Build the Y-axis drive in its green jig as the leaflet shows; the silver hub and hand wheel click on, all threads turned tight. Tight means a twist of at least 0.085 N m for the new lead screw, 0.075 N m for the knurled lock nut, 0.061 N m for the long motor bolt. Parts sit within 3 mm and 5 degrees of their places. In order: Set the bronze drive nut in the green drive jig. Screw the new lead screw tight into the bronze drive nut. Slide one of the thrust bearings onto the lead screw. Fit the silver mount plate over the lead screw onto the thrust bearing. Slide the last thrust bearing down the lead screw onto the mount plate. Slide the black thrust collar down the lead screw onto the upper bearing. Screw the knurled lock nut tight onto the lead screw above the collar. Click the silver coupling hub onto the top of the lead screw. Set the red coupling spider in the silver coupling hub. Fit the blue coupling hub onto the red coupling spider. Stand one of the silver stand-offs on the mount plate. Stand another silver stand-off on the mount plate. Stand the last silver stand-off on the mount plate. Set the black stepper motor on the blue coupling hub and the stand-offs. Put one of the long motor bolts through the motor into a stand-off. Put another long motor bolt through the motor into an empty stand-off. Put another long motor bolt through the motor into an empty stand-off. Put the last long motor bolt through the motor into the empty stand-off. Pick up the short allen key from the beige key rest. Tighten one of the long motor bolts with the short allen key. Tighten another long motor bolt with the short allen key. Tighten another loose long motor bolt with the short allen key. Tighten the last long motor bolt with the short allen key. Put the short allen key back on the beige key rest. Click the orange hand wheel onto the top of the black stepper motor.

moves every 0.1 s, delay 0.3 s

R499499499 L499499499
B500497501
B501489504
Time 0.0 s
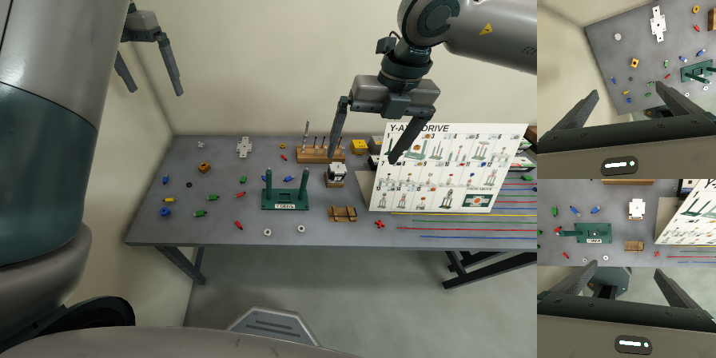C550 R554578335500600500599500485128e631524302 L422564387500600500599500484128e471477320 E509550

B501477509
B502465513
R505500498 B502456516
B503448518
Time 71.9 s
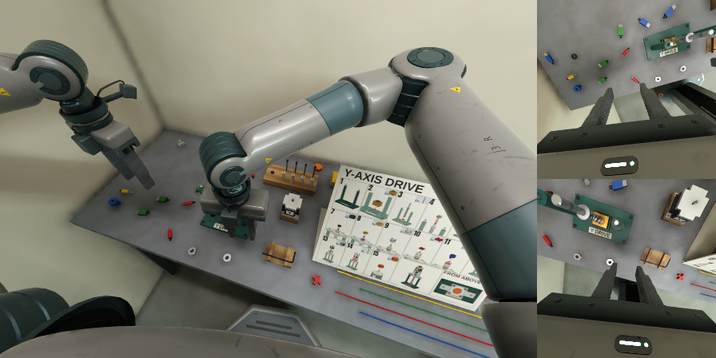C549 R482621305500600499599500485042e563535332 L418596332500600500589500455060e345536289 E509550

R488532495
R497518498
hold
hold
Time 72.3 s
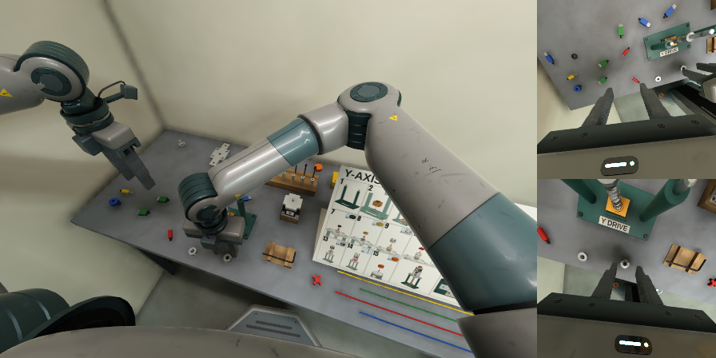C549 R470639301500600499599500485042e547548332 L418596332500600500589500455060e346536289 E509550

hold
hold
hold
hold
R501498499
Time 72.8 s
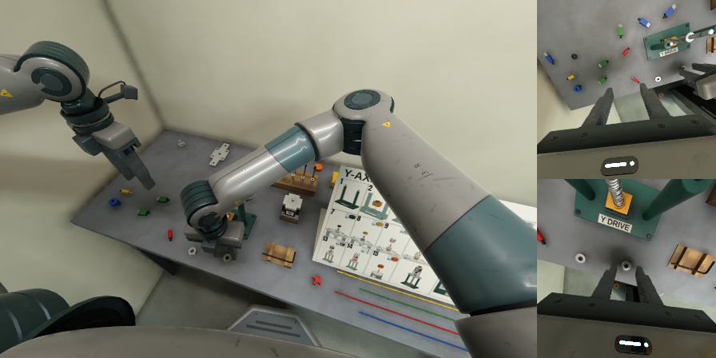C549 R470642301500600500599500485042e545551332 L418596332500600500589500455060e345536289 E509550

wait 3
R500507499
R500516499
R500521499
R501521499
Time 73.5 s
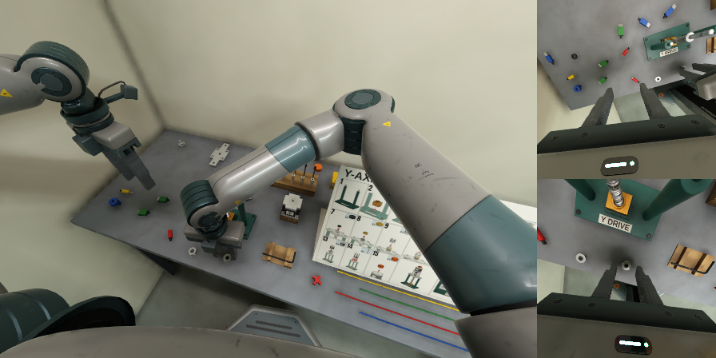C549 R470642301500600500599500485042e546551332 L418596332500600500589500455060e346536289 E509550

R501514499
hold
hold
hold
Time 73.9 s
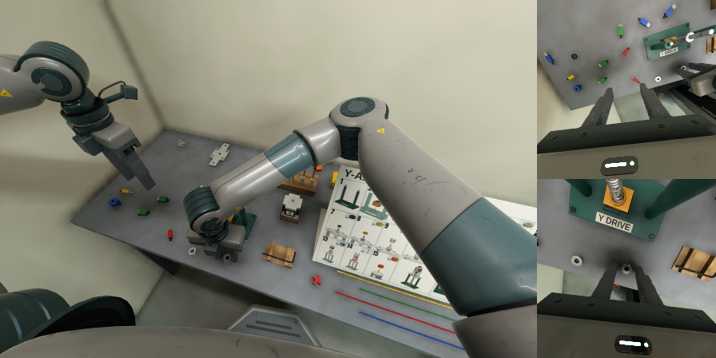C549 R469648301500600500599500485042e545555331 L418596332500600500589500455060e346536289 E509550

R501499499500500499460
R501499499500500499460
R501499500500500500460
hold
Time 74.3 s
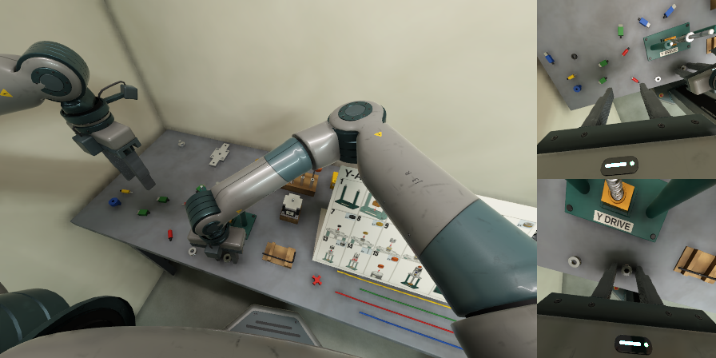C549 R469650301500600500599500485042e545557331 L418596332500600500589500455060e346536289 E509550

hold
hold
R500491499
R500480500
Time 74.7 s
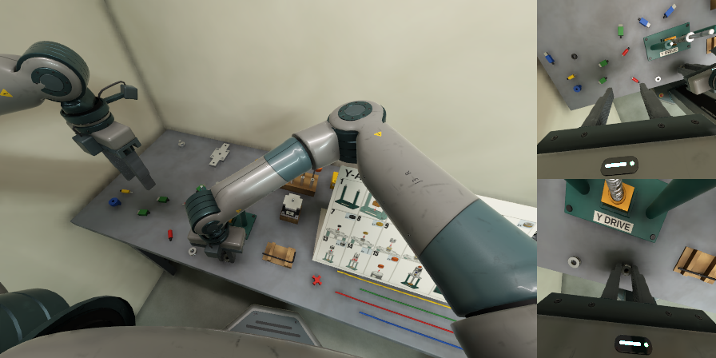C549 R470650301500600499599500485022e545557331 L418596332500600500589500455060e346536289 E509550

R500461505
R499444511
R499432518
R499426522
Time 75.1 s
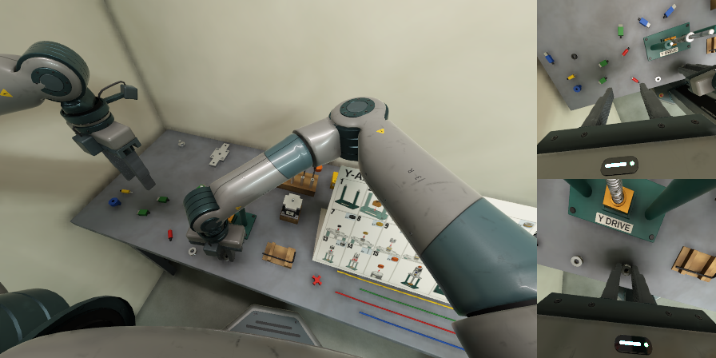C549 R469646301500600500599500485022e545555331 L418596332500600500589500455060e346536289 E509550

R499424524
R498424525
R498424525
R498426526
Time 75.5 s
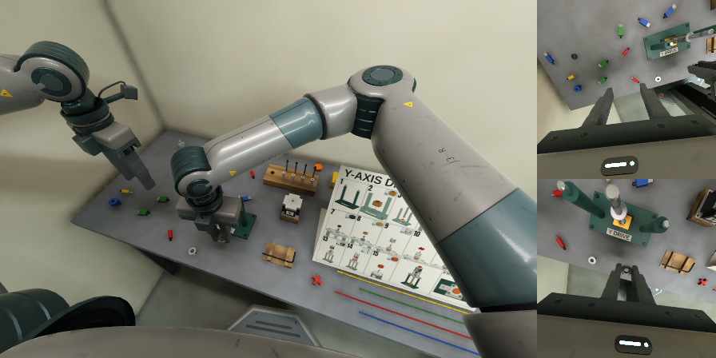C549 R469623308500600500599500485022e548541332 L418596332500600500589500455060e345536289 E509550

R498437529
R498452534
R498477539
R498497540
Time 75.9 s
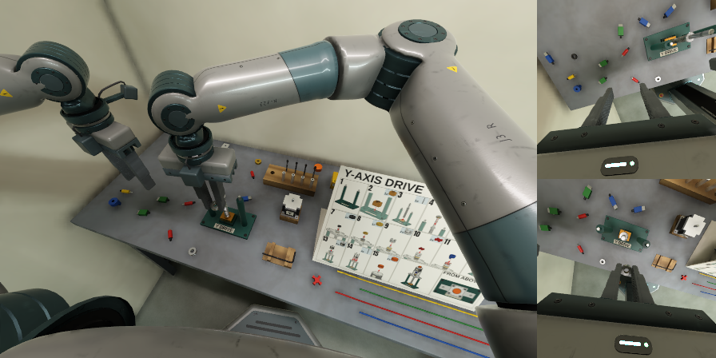C549 R468597317500600499599500485022e552526330 L418596332500600500589500455060e345536289 E509550

R498513529
R499519516
R500515505
R501508500
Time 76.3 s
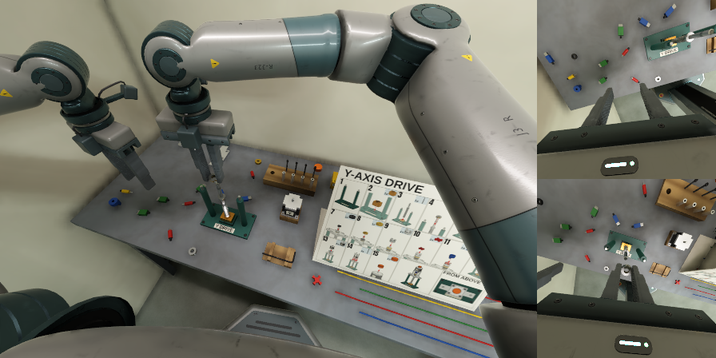C549 R467589329500600499599500485022e552522330 L418596332500600500589500455060e345536289 E509550

hold
hold
hold
R501503498
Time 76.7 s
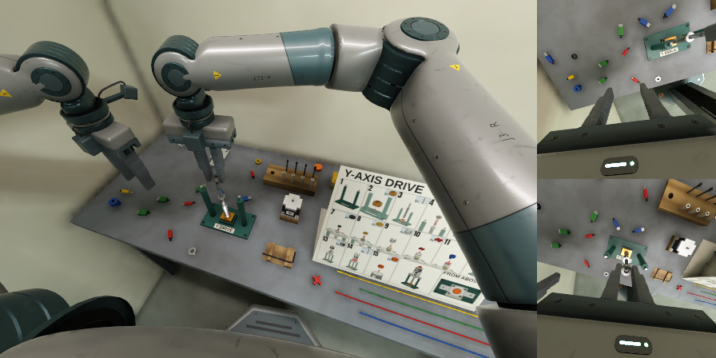C549 R467595333500600499599500485022e552525330 L418596332500600500589500455060e345536289 E509550

R500507497
R500510497
R500512497
R501517498
R501523499e498510501
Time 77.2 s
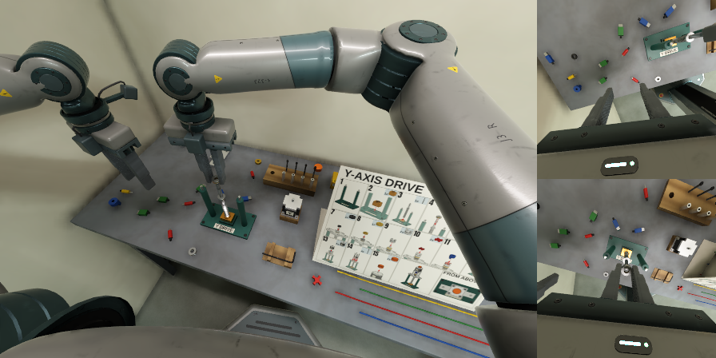C549 R467596333500600500599500485022e552526330 L418596332500600500589500455060e345536289 E509550

R501528499e498515502
R501528499
R501526499
R501522499501500500500
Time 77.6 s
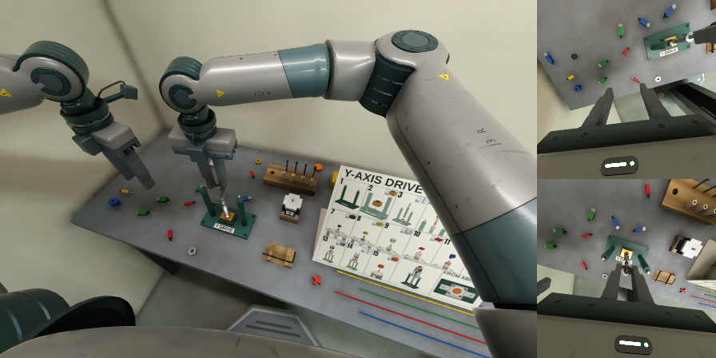C549 R466603332500600500599500485022e552529331 L418596332500600500589500455060e345536289 E509550

R501514499
hold
R501501499
hold
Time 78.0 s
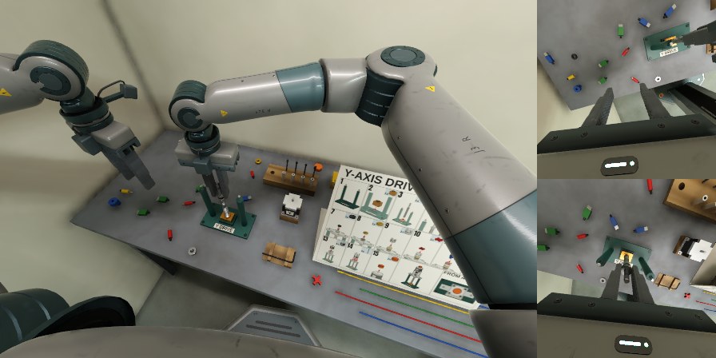C549 R467612332500600500599500485022e551534332 L418596332500600500589500455060e345536289 E509550

hold
R501499499500500500513 L503502506500500500525
R501498499 L507507515500499500500
R501492499 L513515532500498500500
R501483499 L518522546e522494538
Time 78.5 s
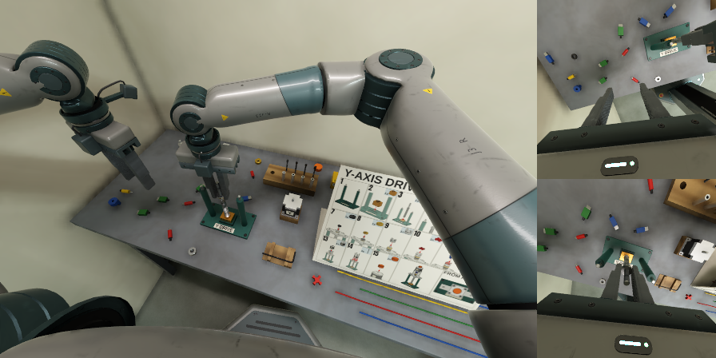C549 R467613333500600500599500485022e551535332 L418596332500600500589500455060e345536289 E509550

R501466499 L522527558501497500500
R501452498 L524529564501497500500
R504441492 L525530566501496500500
R507437484500500500525 L525531567501496500500e539506549
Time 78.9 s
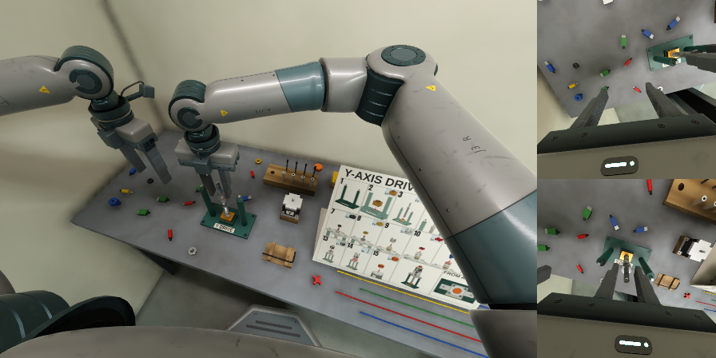C549 R467610333500600500599500485035e551534332 L422602344500600499590499457085e350535297 E509550

R514439472 L525531567502496500500e543506548
R519443462 L525531567502497500500
R523447456 L525531567502497500500
R524448453e517463488 L525531567502497500500
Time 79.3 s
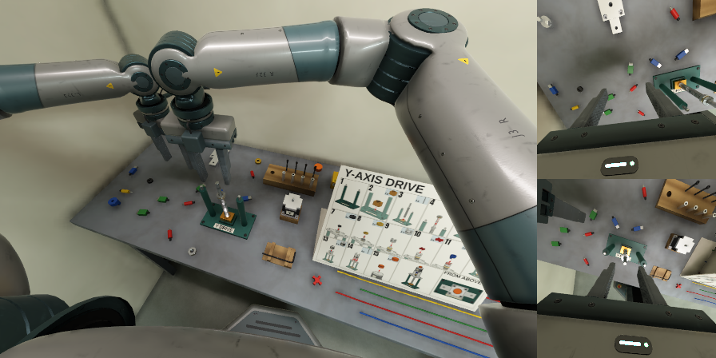C550 R468590329500600500599500485061e553523329 L431613367500600498592499461085e362535314 E509550

R524449453e518463487 L525531568502496500500
R524449452e517464485 L525531567502496500500
R524451454e516467485 L522532559
R522456458e514471485 L519532549502497500500
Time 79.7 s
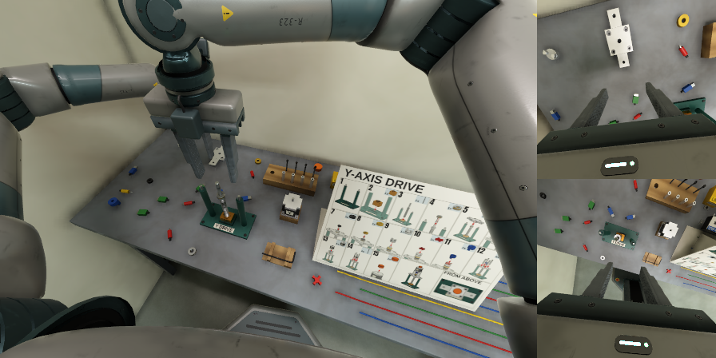C550 R475572315500600501599500485060e558510326 L439624390500600499593499464085e378539329 E509550

R517465467 L512529532
R511476476 L506524517502498501500
R506487486 L502515507
hold
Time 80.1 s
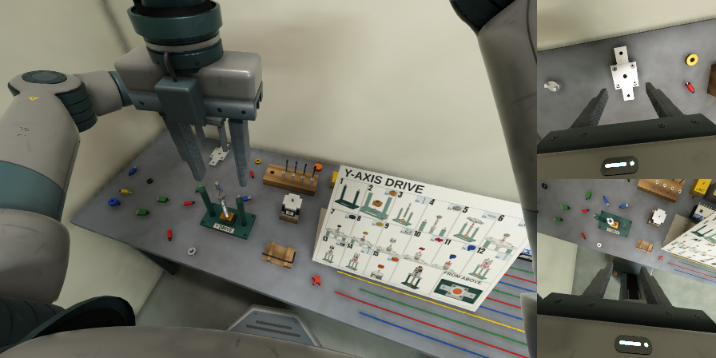C550 R482557302500600501599500485060e564497320 L445634408500600498595499467085e397547341 E509550

L501501500
hold
R501499499
hold
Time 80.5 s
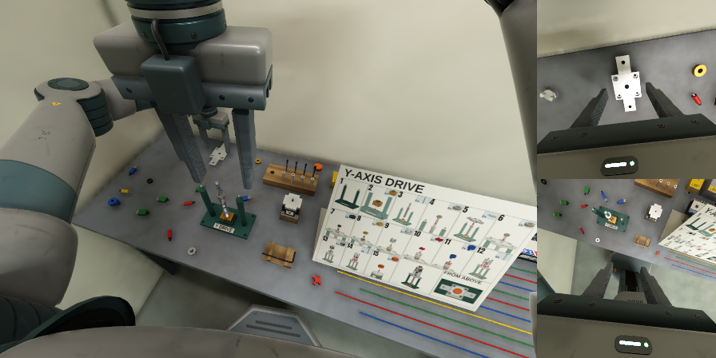C550 R484551296500600500599500485060e565493318 L447641413500600500595500469085e402551343 E509550

L501501498
L501505499
L501511499
L501516499
L501518499
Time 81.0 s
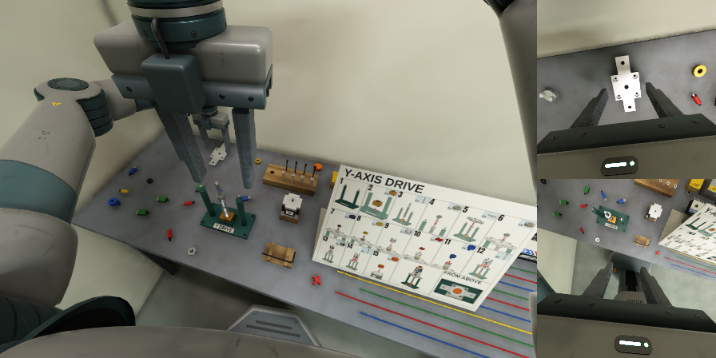C550 R484551296500600500599500485060e565493318 L447641413500600500595500469085e402551343 E509550

L501515499
L500511499
hold
hold
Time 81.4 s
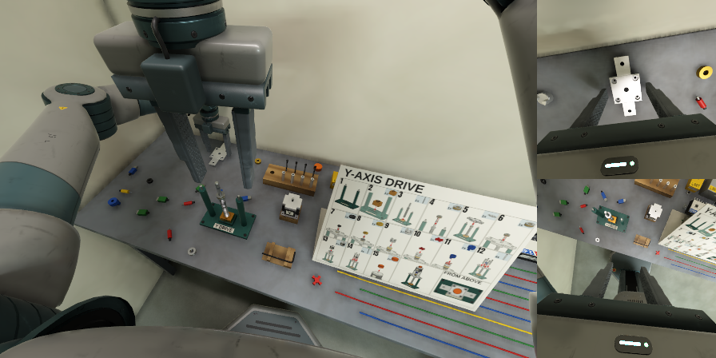C550 R484551296500600500599500485060e565493318 L447645413500600500595500469085e403554343 E509550

hold
L501498498500500500460
L501498498500500500460
L501498499500500500460
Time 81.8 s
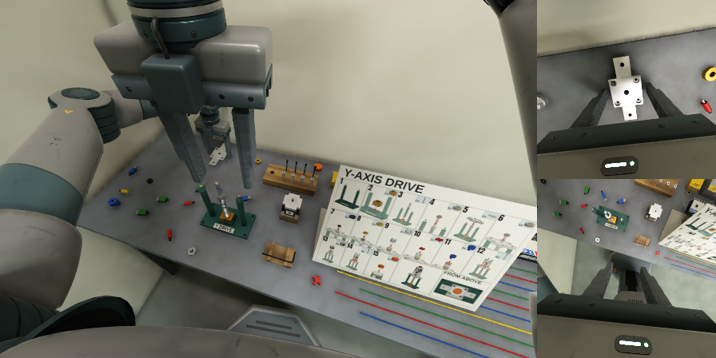C550 R484551296500600500599500485060e565493318 L447649413500600500595500469085e404556343 E509550

L501498499500500500490
L501498499500500500490
L501498499500500500490
hold
hold
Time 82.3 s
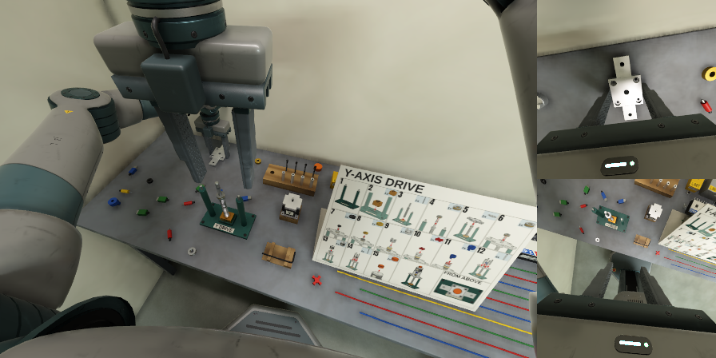C550 R484551296500600500599500485060e565493318 L447649413500600500595500469065e404556343 E509550

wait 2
L500490498
L501481496500499500500
L503466489500494500500
L506455479500487500500
Re501501501 L509446466500479500500e476466490
L511442456500473500500e472463486
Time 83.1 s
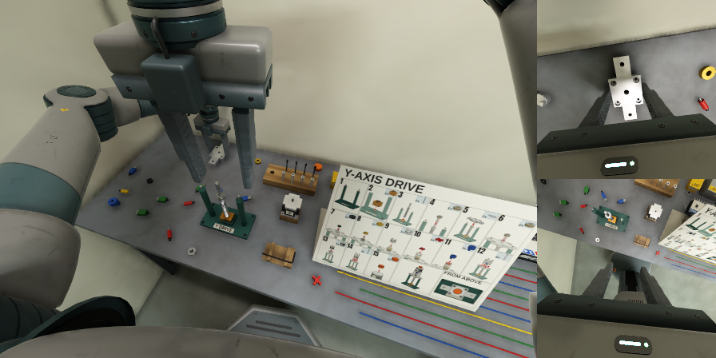C550 R484551296500600500599500485060e565493317 L447646412500600500595500470066e403554343 E509550

L512441450499469500500e474462485
L512441448499468500500
L513441448499467500500
L514441447499467500500
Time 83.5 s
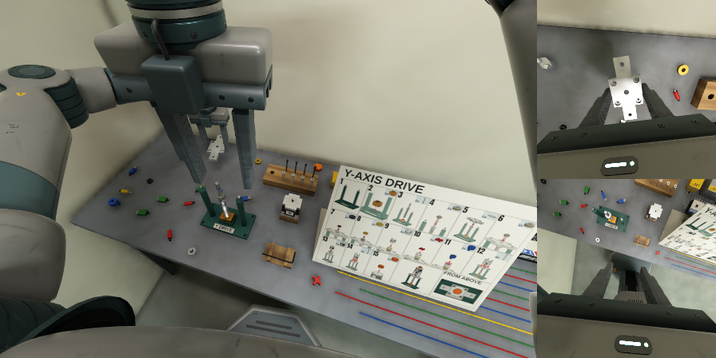C550 R484551296500600500599500485060e565493318 L450628401500600501600500495066e395544340 E509550

L513441447499467500500
L513442446499467500500
L514446443499466499500e490467485
L516453438499465499500
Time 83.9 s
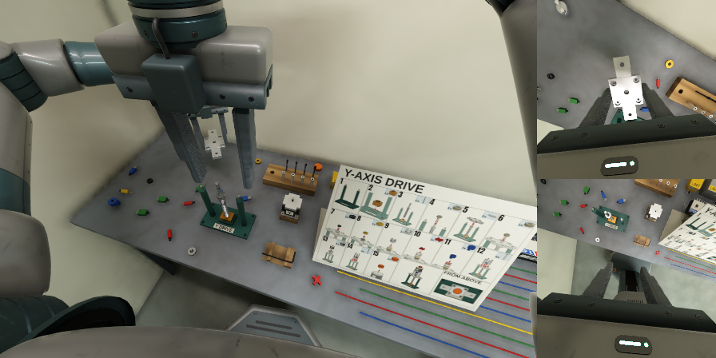C550 R484551296500600500599500485060e565492318 L454608384500600501594500533066e386531334 E509550

L517464432498465500500
L518476428498465500500
L518487427499467500500e501480493
L518495431499469500500e503482495
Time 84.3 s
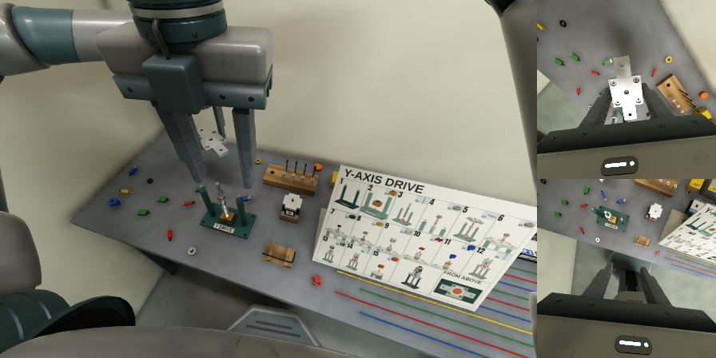C550 R484551296500600500599500485060e565493318 L459591364500600501573499568066e382520329 E509550

L515503443499476500500e506487499
L511511459499482500500
L507517476
L504519487499495500500
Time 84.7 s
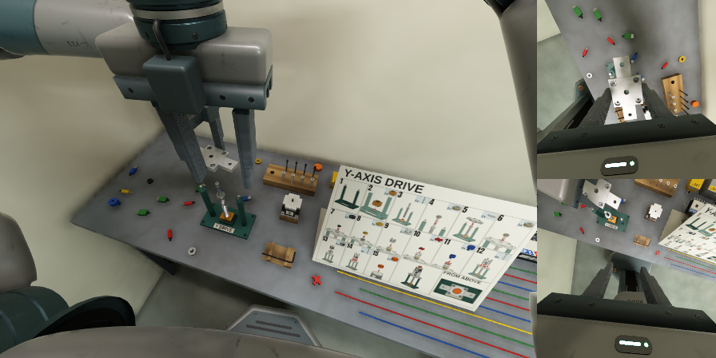C549 R484551296500600500599500485060e565493318 L464587341500600501543499590066e381513326 E509550

L502514494
hold
hold
hold
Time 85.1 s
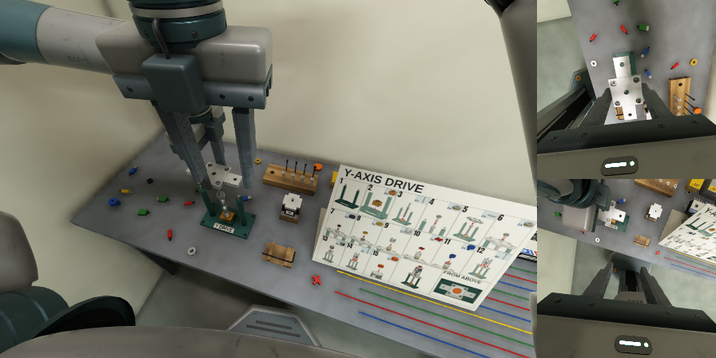C549 R484551296500600500599500485060e565493318 L466593333500600500531500595066e383512327 E509550

hold
hold
hold
L501503499
L502507499
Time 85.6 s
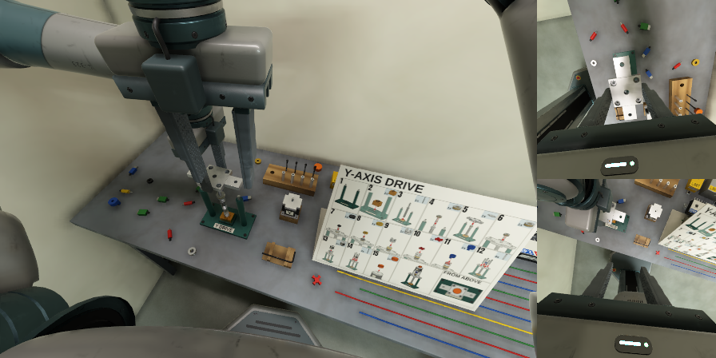C549 R484551296500600500599500485060e565493318 L466594333500600500531500595066e383513327 E509550

L502510498
L502511499
L501514499
L501518499
L501520498e501511505
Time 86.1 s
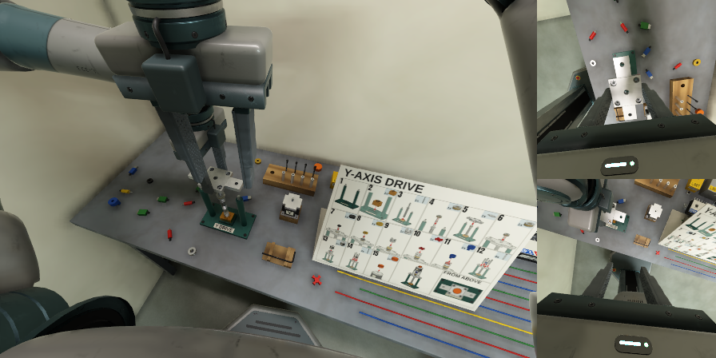C549 R484551296500600500599500485060e565493318 L467596333500600500531500595066e384515328 E509550

L501519499e500509504
L501516499
L501513499
L501512499
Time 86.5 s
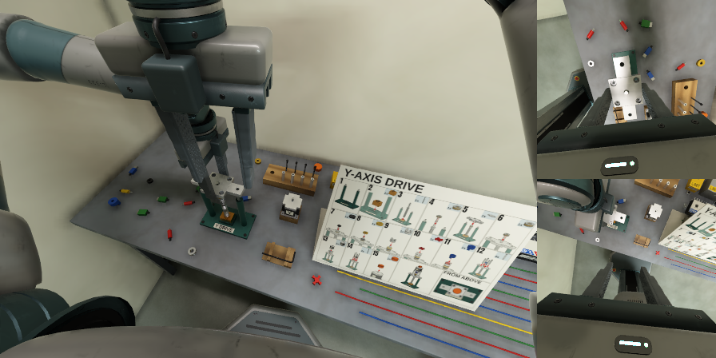C549 R484551296500600500599500485060e565493318 L467603333500600500531500595066e384518330 E509550

L501512499
L501508499500500499500
hold
hold
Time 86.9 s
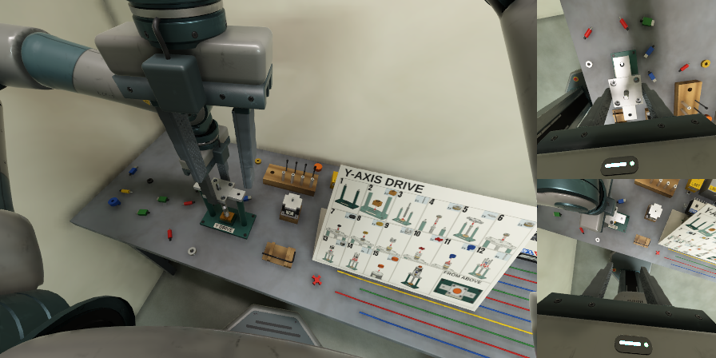C549 R484551296500600500599500485060e565493318 L467608333500600500531500595066e385521331 E509550

hold
hold
hold
L502499499
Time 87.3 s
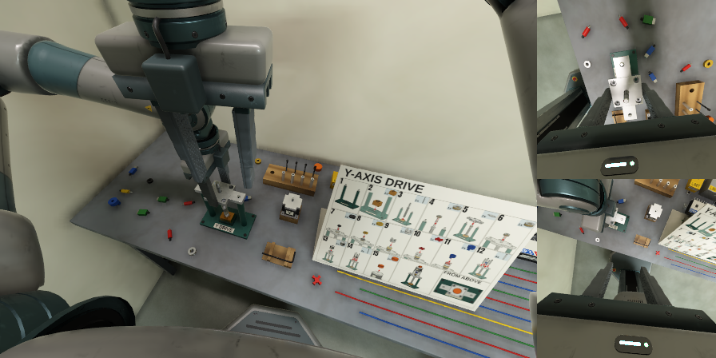C549 R484551296500600500599500485060e565493318 L467610333500600500531500595066e384523331 E509550

hold
hold
L502500499500500500514
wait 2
L501499499
R499503499500501500482 L501494499
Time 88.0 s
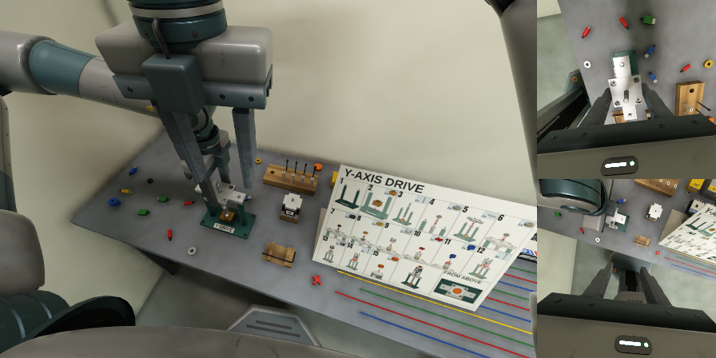C549 R484551296500600500599500485060e565493318 L467611333500600500531500595079e385522331 E509550

R495510500500503501500 L500486499
R489523501500508501500 L500471499
R481539503499514502500 L501454500e496476490
R473554504499518502500 L500446508e497472488
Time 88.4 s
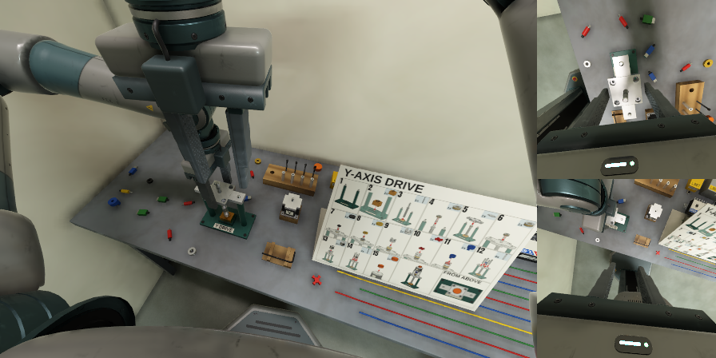C549 R484552296500600500599500484042e565493318 L467610333500600500531500595080e385522331 E509550

R469563506499521503500 L498448521e497476489
R467567506499523503500 L495456538500500500480e498485492
R466569507498523503500 L493463555e501491497
R465569507498524503500 L492467566
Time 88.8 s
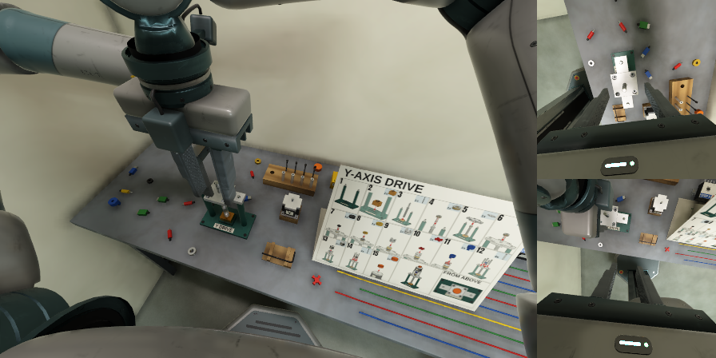C549 R477566298498600499595501468042e560498321 L467595335500600500531500595080e383515328 E509550

R465569507498524503500 L491469570
R465569507498524504500 L491470570
R465569506498523504500 L491471567e520496511
R465569507498523503500 L492475557e520495511
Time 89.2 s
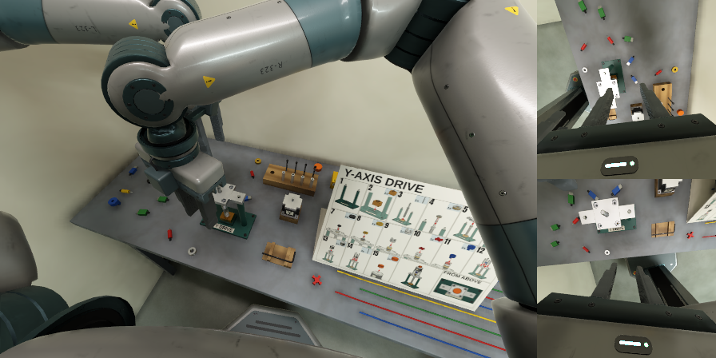C549 R465590301496600497582502443042e550508325 L464582354501600499531500595060e383511326 E509550

R465569507497524503500 L494481543e518497510
R467568506497523503500 L497488527e512497506
R470566506497522503500 Le507500504
R478557504498519502500 L500497504
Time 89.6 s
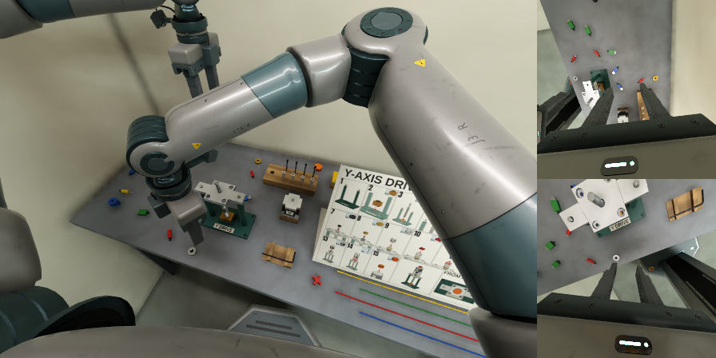C550 R453614303492600496563502422042e539523327 L461573376501600499531501595060e389510329 E509550

R487543502499515502500e491543500
R494527500500509502500e500536501 Le500503501
Re505523502
hold
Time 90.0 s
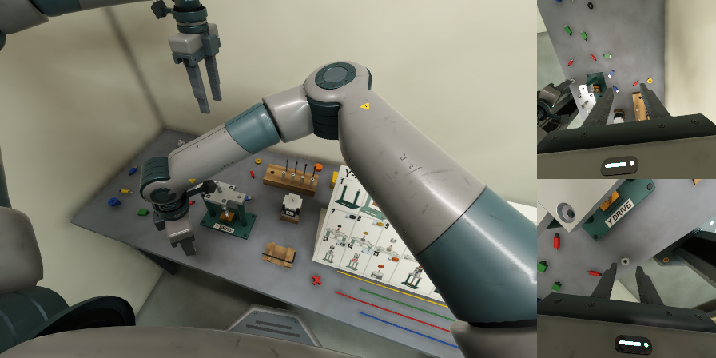C550 R443636305489599494542500409042e529539327 L461571381500600500531500595060e392509331 E509550

hold
R500499499500500500500
hold
hold
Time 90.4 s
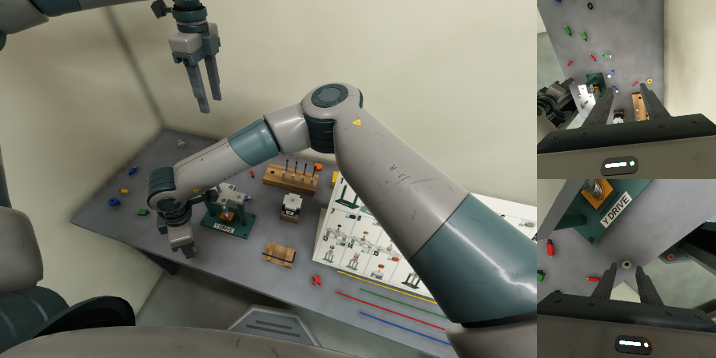C550 R442641305487599495536500407042e529547328 L460571381500600500531500595060e392509331 E509550

R501507499
R501515499
R501520499e500525499
R501520499e503532499
